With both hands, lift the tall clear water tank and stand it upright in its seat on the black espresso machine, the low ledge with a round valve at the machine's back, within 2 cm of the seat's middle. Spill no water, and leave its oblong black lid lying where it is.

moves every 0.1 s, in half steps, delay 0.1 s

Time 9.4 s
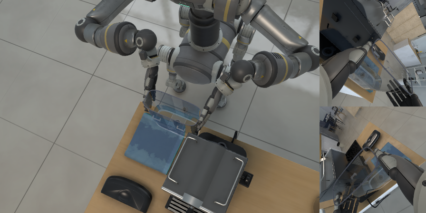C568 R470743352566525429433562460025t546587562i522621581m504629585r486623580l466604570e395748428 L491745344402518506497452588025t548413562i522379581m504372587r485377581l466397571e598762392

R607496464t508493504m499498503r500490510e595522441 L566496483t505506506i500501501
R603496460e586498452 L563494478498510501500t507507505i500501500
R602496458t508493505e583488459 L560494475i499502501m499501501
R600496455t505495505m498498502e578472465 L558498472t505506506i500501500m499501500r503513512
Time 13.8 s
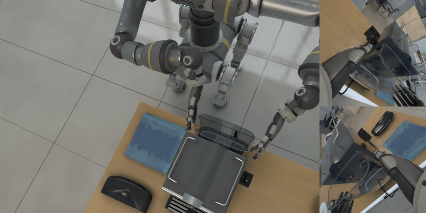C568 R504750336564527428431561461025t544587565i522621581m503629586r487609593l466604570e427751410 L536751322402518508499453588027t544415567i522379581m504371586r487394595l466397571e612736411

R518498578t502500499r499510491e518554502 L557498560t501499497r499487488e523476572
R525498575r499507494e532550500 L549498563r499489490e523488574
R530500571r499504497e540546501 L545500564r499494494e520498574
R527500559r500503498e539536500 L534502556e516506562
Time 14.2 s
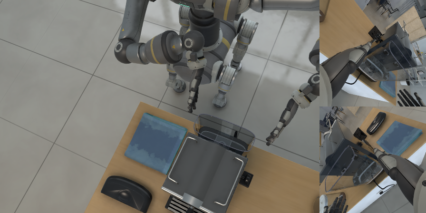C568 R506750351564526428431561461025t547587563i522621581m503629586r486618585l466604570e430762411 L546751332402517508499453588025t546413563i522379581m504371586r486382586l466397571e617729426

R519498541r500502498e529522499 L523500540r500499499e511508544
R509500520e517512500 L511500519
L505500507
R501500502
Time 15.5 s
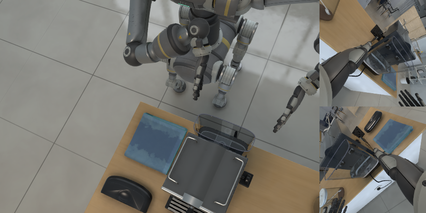C568 R511750363564526428431561461025t547587563i522621581m503629586r485622582l466604570e436768411 L553751343402517508499453588025t547413562i522379581m504371586r485378582l466397571e619730436

done
